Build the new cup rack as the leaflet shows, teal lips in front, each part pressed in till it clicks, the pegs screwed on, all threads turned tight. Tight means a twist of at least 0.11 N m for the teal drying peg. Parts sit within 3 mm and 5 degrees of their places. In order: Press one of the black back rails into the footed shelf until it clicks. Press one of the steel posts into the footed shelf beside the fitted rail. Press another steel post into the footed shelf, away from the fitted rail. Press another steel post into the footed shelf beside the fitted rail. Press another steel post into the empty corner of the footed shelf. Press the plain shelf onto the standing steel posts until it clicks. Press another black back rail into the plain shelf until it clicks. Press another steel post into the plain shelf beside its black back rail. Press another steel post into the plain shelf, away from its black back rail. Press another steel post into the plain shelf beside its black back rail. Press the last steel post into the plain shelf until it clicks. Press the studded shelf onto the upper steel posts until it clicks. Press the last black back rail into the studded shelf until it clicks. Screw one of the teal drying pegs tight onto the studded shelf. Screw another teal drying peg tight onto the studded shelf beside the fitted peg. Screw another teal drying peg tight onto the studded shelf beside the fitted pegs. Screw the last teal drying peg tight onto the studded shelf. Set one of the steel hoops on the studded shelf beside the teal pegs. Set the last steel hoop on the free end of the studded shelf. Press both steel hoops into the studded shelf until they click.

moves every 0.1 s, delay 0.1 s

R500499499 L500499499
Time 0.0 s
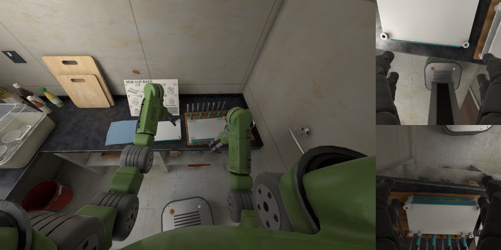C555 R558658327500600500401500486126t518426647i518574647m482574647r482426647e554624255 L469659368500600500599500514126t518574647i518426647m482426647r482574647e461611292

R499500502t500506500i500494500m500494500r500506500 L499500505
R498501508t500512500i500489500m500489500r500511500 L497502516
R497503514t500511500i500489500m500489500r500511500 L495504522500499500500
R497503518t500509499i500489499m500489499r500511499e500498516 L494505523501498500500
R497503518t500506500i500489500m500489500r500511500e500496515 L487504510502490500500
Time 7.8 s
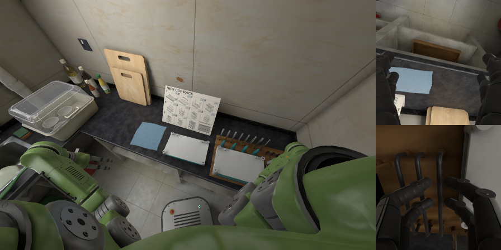C555 R636692302510599496405511530017t518483647i518516646m482516647r482484647e566634260 L386662307503597522401500512126t518574647i518426647m482426647r482574647e438634251

R501510500
R501508499
hold
hold
hold
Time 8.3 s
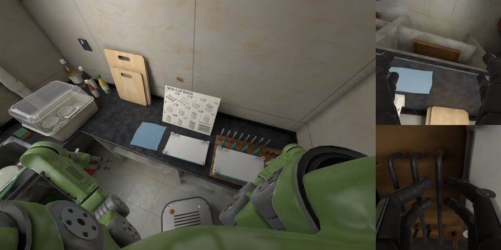C555 R636696302510599496405511530017t518483647i518516646m482516647r482484647e566635260 L386662307503597522401500512126t518574647i518426647m482426647r482574647e438634251

Rt500505500i500496500m500495500r500505500
hold
Rt500505500i500495500m500495500r500505500
Rt500505500i500495500m500495500r500505500
Rt500505500i500495500m500495500r500505500
Rt500501500i500498500m500499500r500505500
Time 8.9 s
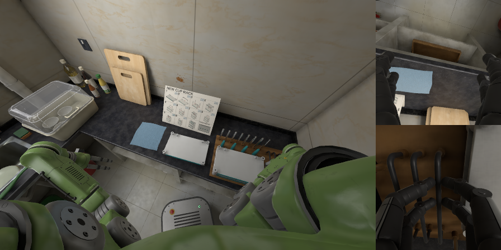C555 R636696302510599497405511530007t518489647i518512647m482512647r482489647e566635260 L386662307503597522401500512126t518574647i518426647m482426647r482574647e438634251

Rt500503498i500495498m500494497r500505498
Rt500506496i500491495m500490495r500508495
Ri500491496
Rr500508496
Rt500506498i500493497m500492497
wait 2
R500495499
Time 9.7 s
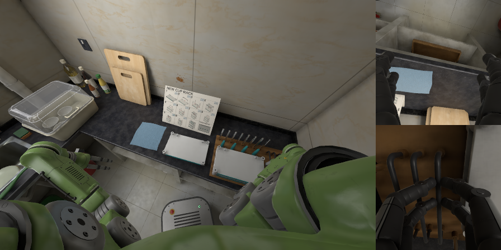C555 R636696302510599496405511530004t518490646i518510646m482510646r482490646e566635260 L386662307503597522401500512126t518574647i518426647m482426647r482574647e438634251

R500489499
R500483499500499499500
R498479500500497500500
R491470503500488501500
R482462508500478502500
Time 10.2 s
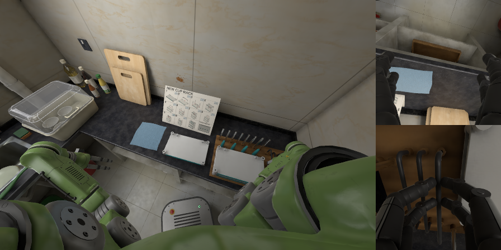C555 R635688302510599497404511526004t518490646i518510646m482510646r482490646e566634260 L386662307503597522401500512126t518574647i518426647m482426647r482574647e438634251

R468463515499471502500
R455469521499468502500
R448477527499468502500
R445483530500469502500
R444489533500471501500
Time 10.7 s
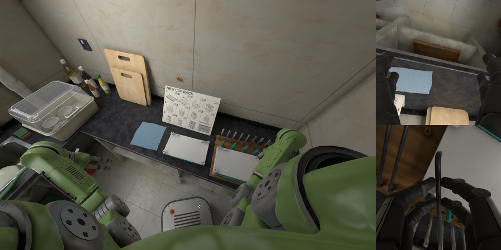C555 R615672314509600501404509475004t518490646i518510646m482510646r482490646e560629258 L386662307503597522401500512126t518574647i518426647m482426647r482574647e439634251

R444494534500472501500
R444498536501473502500
R445500536501475502500
R445502537501477501500e498499512
R444505537501478501500e497498516
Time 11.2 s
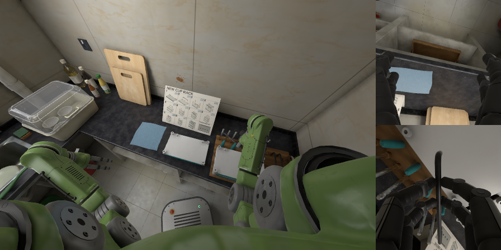C555 R587670333507600504426508433004t518490646i518510646m482510646r482490646e557627259 L386662307503597522401500512126t518574647i518426647m482426647r482574647e438634251

R443508537502480501500
R443511536502482501500
R443513534502484501500
R443515532501485501500
R442518528502487501500
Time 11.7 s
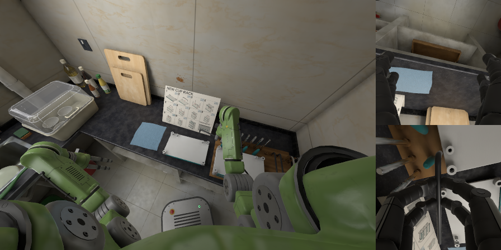C555 R558675352505600508452509413004t518490646i518510646m482510646r482490646e554628270 L386662307503597522401500512126t518574647i518426647m482426647r482574647e439634251

R440520525502489501500
R442521519502491501500
R447520514501493501500
R459516509501495501500
R472511505501497501500
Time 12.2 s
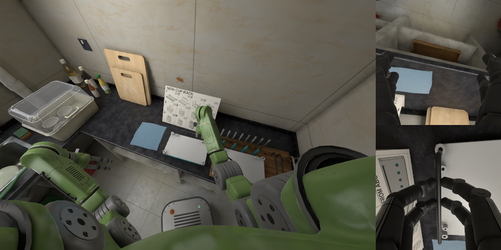C555 R529685363504600509467510406004t518490646i518510646m482510646r482490646e547629281 L386662307503597522401500512126t518574647i518426647m482426647r482574647e439634250

R486506501
hold
R500499499
hold
hold
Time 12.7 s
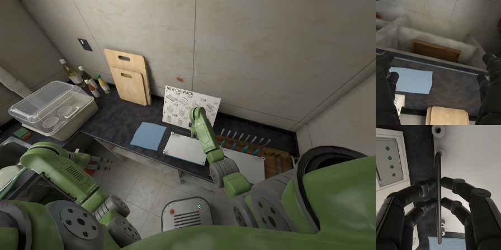C555 R523688364503599510469510406004t518490646i518510646m482510646r482490646e544629284 L386662307503597522401500512126t518574647i518426647m482426647r482574647e439634250

hold
R501500500
R502500501
hold
R501499499
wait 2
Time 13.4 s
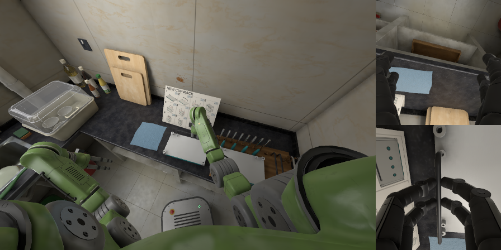C555 R524688364503599510469510406004t518490646i518510646m482510646r482490646e544629284 L386662307503597522401500512126t518574647i518426647m482426647r482574647e439634250

R500500499
R499502499500499500500
R498504499500498500500
R498505499
R499505499
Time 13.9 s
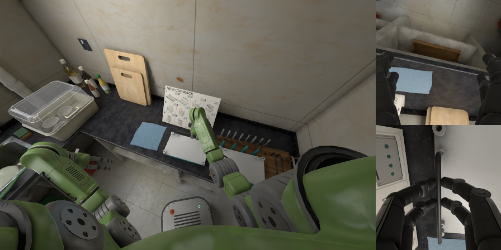C555 R523689364503599510470510405004t518490646i518510646m482510646r482490646e544629284 L386662307503597522401500512126t518574647i518426647m482426647r482574647e439634250

R500505499
R501505499
R501505499
R501505499
R501505499
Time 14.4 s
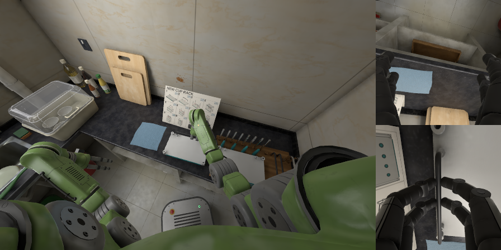C555 R523692364503599510470510405004t518490646i518510646m482510646r482490646e544630284 L386662307503597522401500512126t518574647i518426647m482426647r482574647e439634250

R501504499
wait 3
Rt500503499i500495498m500494498r500505499
Rt500501500i500499500m500499500r500501500
Rt500499500i500501500m500501500r500499500
R501501499t500498500i500501500m500502500r500499500
Rt500498500i500502500m500502500r500498500
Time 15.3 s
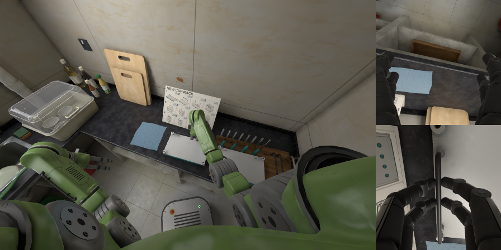C555 R523693364503599510470510405006t518490647i518511646m482511647r482489647e544630284 L386662307503597522401500512126t518574647i518426647m482426647r482574647e439634251

Rt500497500i500503500m500503500r500497500
Rt500496500i500504500m500504500r500495500
Ri500503500r500497500 L501499499
Rr500498500
Rt500499500r500499500
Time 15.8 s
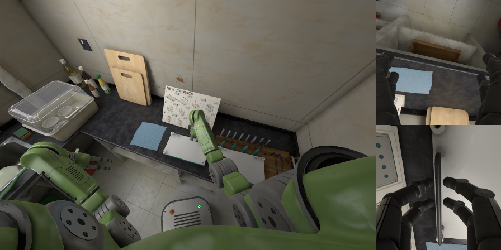C555 R523694364503599510470510405014t518485647i518515646m482515647r482485647e544630284 L386662307503597522401500512126t518574647i518426647m482426647r482574647e439634250

R497498501499500500500t500499500
R486495504496500501500
R477492508494500502500
R475492508494501502500
R480493506495501502500
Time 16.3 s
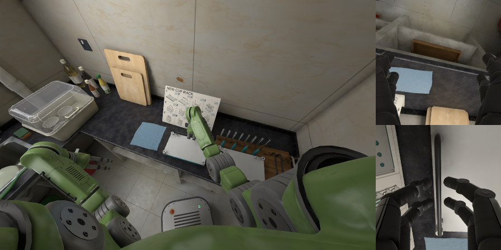C555 R516692366501600504470504405016t518484647i518516646m482516647r482484647e541627289 L386662307503597522401500512126t518574647i518426647m482426647r482574647e439634251

R490496502497500501500
hold
hold
hold
hold
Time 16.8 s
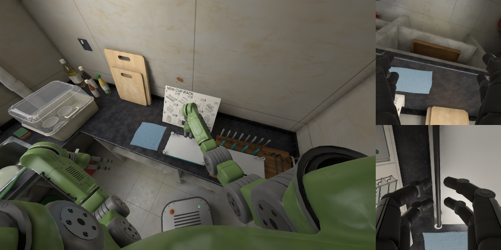C555 R512690367500600500470500405016t518484647i518516646m482516647r482484647e538624294 L386662307503597522401500512126t518574647i518426647m482426647r482574647e439634250

Rt500502500i500499500m500498500r500501500
Rt500505500i500495500m500495500r500505500
Rt500505500m500495500
Rt500505500i500495500m500494500r500505500
Rt500505500i500495500m500494500r500505500
Rt500505500i500495500m500494500r500505500
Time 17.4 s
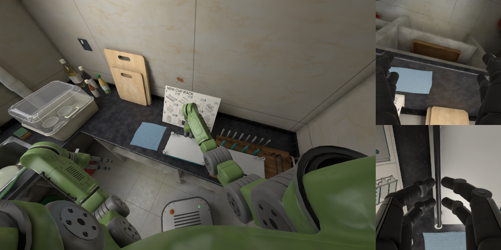C555 R512690367500600500470500405007t518489647i518512646m482512647r482488647e538624294 L386662307503597522401500512126t518574647i518426647m482426647r482574647e439634250

R501501500t500505500i500495500m500494500r500505500
R501503500t500504500i500495500r500505500
R501505499t500508497i500490496m500489495r500511495
R501507499t500508496i500489495m500488494r500512494
R501509499t500505497i500492496m500490495r500508496
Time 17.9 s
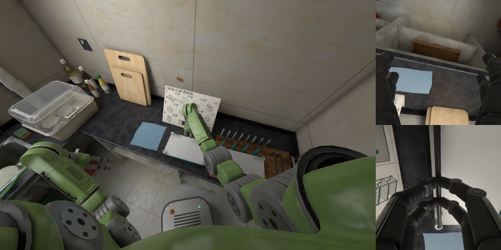C555 R512691368500600500470500405000t518495647i518506647m482506647r482494647e538624295 L386662307503597522401500512126t518574647i518426647m482426647r482574647e439634250

R501510499
R502511499
hold
Rm500490496
hold
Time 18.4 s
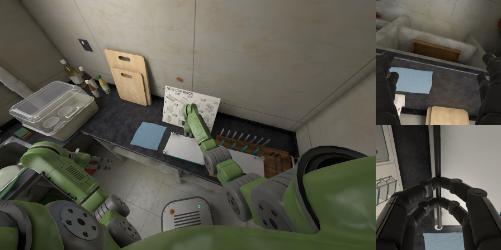C555 R512692369500600501470501405000t518496646i518507646m482507646r482494646e538625296 L386662308503597522401500512126t518574647i518426647m482426647r482574647e439635252

hold
R502496499t500503499i500492497m500491497r500507497 Lt500496500i500504500m500504500r500496500
R506482500t500496500i500500499m500499499r500499499 Lt500490500i500510500m500510500r500490500
R520475502t500485501i500512500m500513500r500488500 Lt500488500i500512500m500512500r500488500
R538475502t500481500i500518500m500520500r500481500 Lt500490500i500511500m500511500r500489500
R553477501i500517501m500518501r500483501 Lt500493500i500511500m500511500r500489500
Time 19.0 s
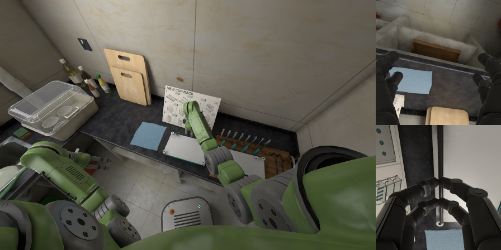C555 R515686368500600500470500405001t518491646i518508646m482507646r482492646e540624294 L386662307503598522401500512114t518565647i518435647m482435647r482565647e439634250

R562477502 Lt500494500i500511500m500511500r500489500
R565477502499500500500t500497500 Lt500495500i500511500m500511500r500489500
R565478502 Lt500494500i500511500m500511500r500489500
R562480502499500499500 Lt500493500i500511500m500511500r500489500
R556482500 Lt500492500i500511500m500511500r500489500
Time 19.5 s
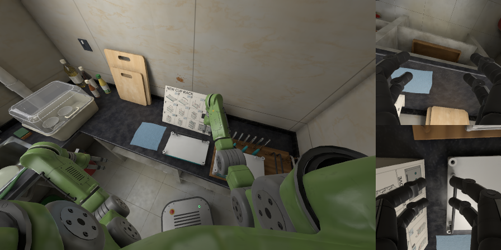C555 R545674369499600500470500405033t518475646i518525647m482525647r482475647e551621293 L386662307503597522401500512087t518555647i518451647m482451647r482549647e439634251

R544485500 Lt500492500i500512500m500512500r500488500
R531490499 Lt500491500i500512500m500512500r500488500
R516495499 Lt500491500i500512500m500512500r500488500
Lt500491500i500512500m500512500r500488500
Lt500489500i500506500m500506500r500494500
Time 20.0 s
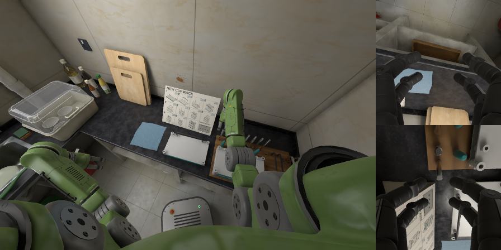C555 R565668369500600500470499405034t518475646i518525647m482525647r482475647e558618293 L386662307503597522401500512058t518542647i518468647m482468647r482532647e439634250

Lt500488500i500505500m500505500r500495500
R500500499 Lt500488500
Lt500491497i500516495m500516495r500484495
R500500498 Lt500498500i500501500m500501500r500499500
Lt500499500
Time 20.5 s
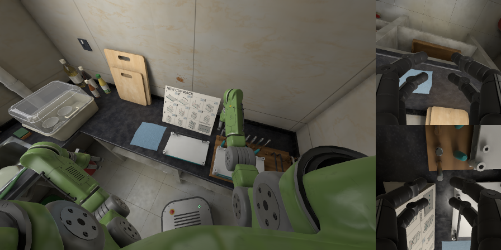C555 R565668369500600499470500405034t518475646i518525647m482525647r482475647e558618293 L386662307503597522401500512031t518525646i518478646m482478646r482522646e439634250

Li500493502m500493502r500507502
hold
hold
R500506499t500504500i500495500m500495500r500505500
R500513498
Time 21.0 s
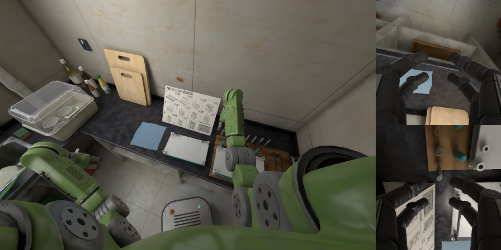C555 R565669369500600499470500405034t518475646i518525647m482525647r482475647e558618293 L386662307503597522401500512031t518524646i518476647m482476647r482524647e439634250

R499516498t500504500i500494500m500494500r500506500
R500514499t500504501i500494500m500494500r500506500
R500512499t500504501i500494500m500494500r500506500
R501510499t500505500i500494500m500494500r500506500
R501506498t500506500i500494500m500494500r500506500
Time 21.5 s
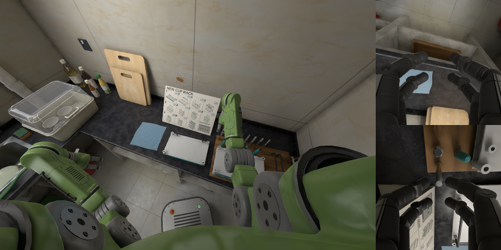C555 R565676369500600499470499405020t518481647i518517647m482517647r482483647e558621293 L386662307503597522401500512032t518524646i518476647m482476647r482524647e439634250

R500502499t500506500i500494500m500494500r500506500
R500500499t500506500
Rt500503498i500495498m500496498r500504498
Rt500506497i500490495m500492496r500508496
Rt500508496i500486494m500489495r500511495
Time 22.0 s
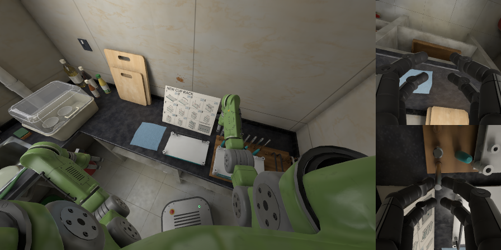C555 R565677369500600499470500405009t518488647i518512648m482510647r482490647e558622292 L386662307503597522401500512032t518524646i518476647m482476647r482524647e439634250

Rt500509496i500487494m500490496r500510496
Rt500510496i500487494m500491496r500509496
hold
R501494499t500509497i500488495
R501489499t500508497m500493497r500507497
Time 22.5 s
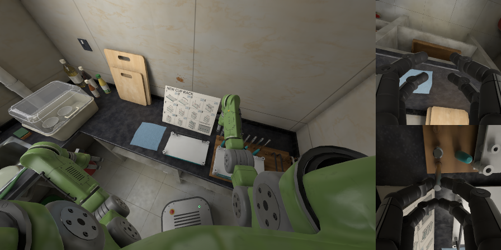C555 R565677369500600499470500405006t518488646i518510646m482506645r482494645e558622292 L386662307503597522401500512032t518524646i518476647m482476647r482524647e439634250

R500484499
R498483498i500489496
R490482493m500494497r500506497
R479484486t500507497
R462484479
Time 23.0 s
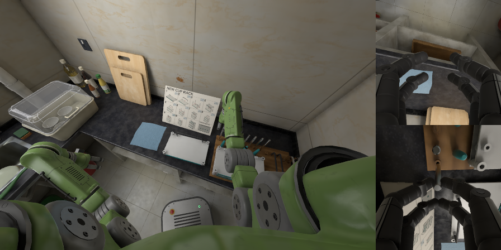C555 R563670368500600500470500405007t518488647i518511647m482506645r482494645e557620292 L386662307503597522401500512032t518524646i518476647m482476647r482524647e439634250

R449484474
R442486474
R439488476
R437491480
R436495485
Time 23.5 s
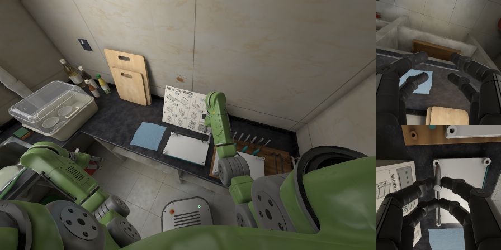C555 R538663357501600500470500405007t518488647i518510647m482506645r482494645e549620283 L386662307503597522401500512032t518524646i518476647m482476647r482524647e439634251

R435498493
R435500500
R436504509i500490496m500494498r500506498
R438507518
R443509529
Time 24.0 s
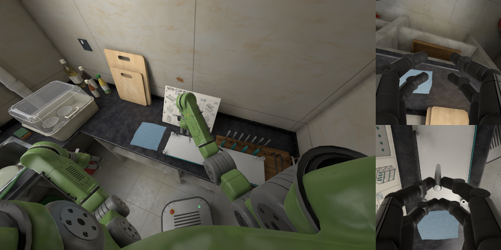C555 R504662355501600499470500405007t518488647i518510647m482506645r482494645e536619288 L386662307503597522401500512032t518524646i518476647m482476647r482524647e439634251

R448510537
R456511542
R465509543
R475506535
R485502524
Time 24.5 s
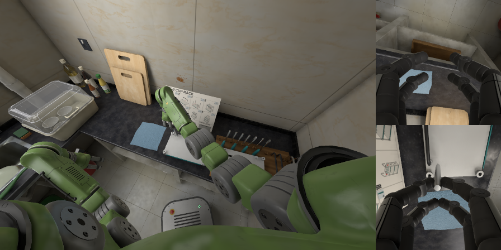C555 R479668373502600498470499405007t518488647i518510647m482506645r482494645e519607308 L386662307503597522401500512032t518524646i518476647m482476647r482524647e439634250

R494500512
hold
hold
hold
R501499499
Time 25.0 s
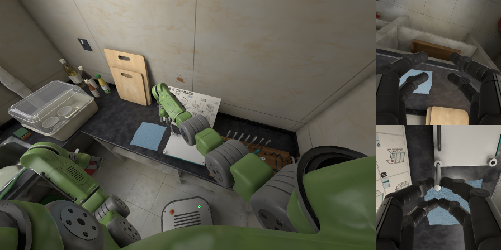C555 R475669380501600499470499405007t518488647i518510647m482506645r482494645e515598315 L386662307503597522401500512032t518524646i518476647m482476647r482524647e439634250

hold
R501500498501500501500
R503502497
R504504496501500501500
R503504498
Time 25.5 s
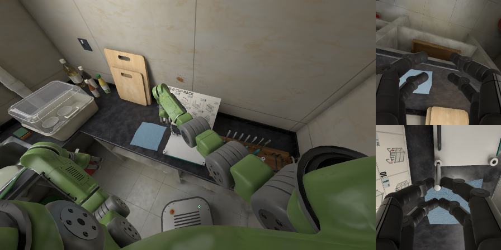C555 R475670380500600500470500405007t518488647i518510647m482506645r482494645e516600314 L386662307503597522401500512032t518524646i518476647m482476647r482524647e439634250

R502505498
R501505499
R501504499
hold
hold
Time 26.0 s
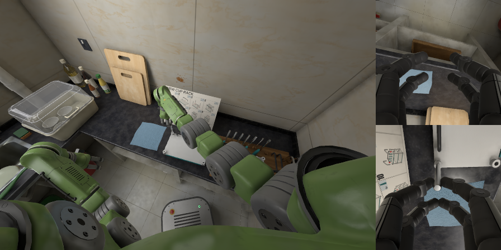C555 R475673380499600500470500405007t518488647i518510647m482506645r482494645e516601314 L386662307503597522401500512032t518524646i518476647m482476647r482524647e439634250

R502499498
hold
R502500499
R501502499
R501504499
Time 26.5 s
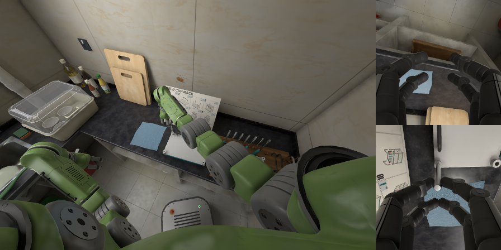C555 R475673380499600501470500405007t518488647i518510647m482506645r482494645e516601314 L386662307503597522401500512032t518524646i518476647m482476647r482524647e439634250

R501503498
R502501498
R502501498
hold
hold
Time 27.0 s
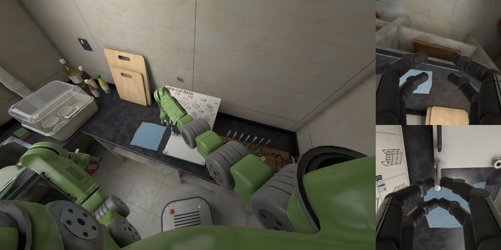C555 R475675380499600501470500405007t518488647i518510647m482506645r482494645e516601314 L386662307503597522401500512032t518524646i518476647m482476647r482524647e439634250

hold
hold
R502499498
hold
hold
R502499499
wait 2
Rt500503499i500495498m500497499r500503499
Rt500501500i500499500m500499500r500501500
Rt500499500i500501500m500501500r500499500
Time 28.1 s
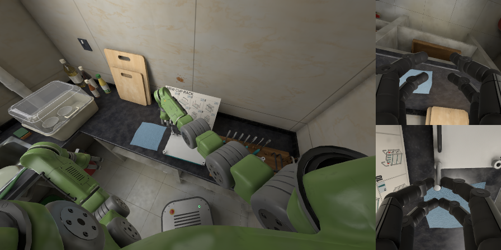C555 R475675380499600501470500405008t518487647i518511647m482507646r482493646e516602314 L386662307503597522401500512032t518524646i518476647m482476647r482524647e439634250

Rt500498500i500502500m500502500r500498500
Rt500498500i500502500m500502500r500498500
Rt500497500i500503500m500503500r500497500
Rt500497500i500504500m500506500r500494500
Rt500498500m500507501r500493501
Rm500506501r500494501
Rm500504501r500496501
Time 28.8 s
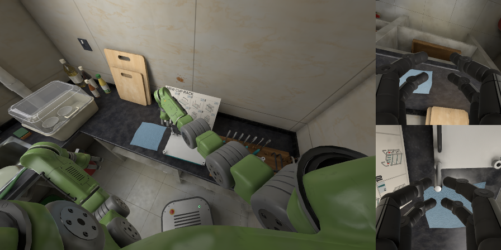C555 R475675380499600501470500405017t518483647i518516647m482513646r482487646e516602314 L386662307503597522401500512032t518524646i518476647m482476647r482524647e439634250

R501495499
R501488500
R501484500499500500500m500501500r500499500
R501485500499500499500
R501489500
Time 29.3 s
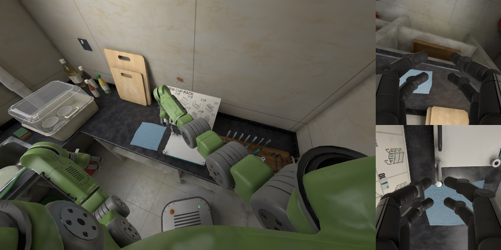C555 R475671380499600500470500405018t518483647i518517647m482516647r482484646e516601314 L386662307503597522401500512032t518524646i518476647m482476647r482524647e439634250

hold
hold
hold
Rt500506500i500494500m500495500r500505500
hold
Rt500506500i500494500
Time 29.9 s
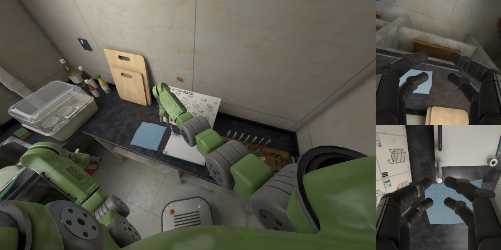C555 R475669380500600500470500405016t518484647i518516647m482516647r482484646e515599315 L386662307503597522401500512032t518524646i518476647m482476647r482524647e439634250

Rt500506500i500494500m500495500r500505500
Rt500506500i500494500m500495500r500505500
R502500498t500506500i500494500m500495500r500505500
R502502498m500495500r500505500
R501505498t500502499i500496499m500498500r500502500
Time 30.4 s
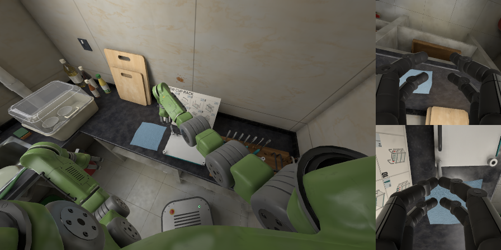C555 R475669380500600500470500405000t518493647i518507647m482509647r482491647e515599315 L386662307503597522401500512032t518524646i518476647m482476647r482524647e439634250

R501506499t500508496i500488495m500491496r500509496
R502509498t500509496i500487494m500490495r500510495
R502511498t500510496i500486494m500489495r500511495
R503514497t500511495i500485493m500489494r500511494
R503514497t500511495i500483492m500488494r500512494
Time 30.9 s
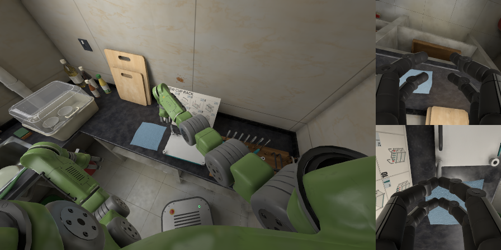C555 R475670382500600500470500405000t518495647i518507647m482506646r482494646e515598316 L386662307503597522401500512032t518524646i518476647m482476647r482524647e439634251

Rt500512494i500482491m500486493r500514493
R502514497i500481491m500485493r500515493
Rt500513494i500479490m500484492r500516492
Rt500514493i500478489m500483491r500517491
R503505497t500511495i500481491m500486493r500514493
